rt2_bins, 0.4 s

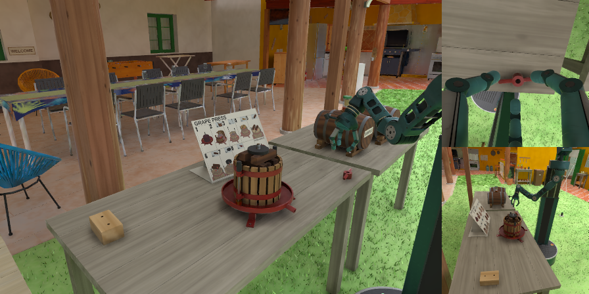R 2 -474 153, 2 -12 -99, -99 10 -3, 56, tips 0 -36 153, 31 18 152, -31 18 152. Base. Camera 1059 446 619, -41 -85 -34, -90 44 -1

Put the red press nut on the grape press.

0 109 150 81 149 130 140 159 128 128 128 128 128 128 128 128 128 128 128 128
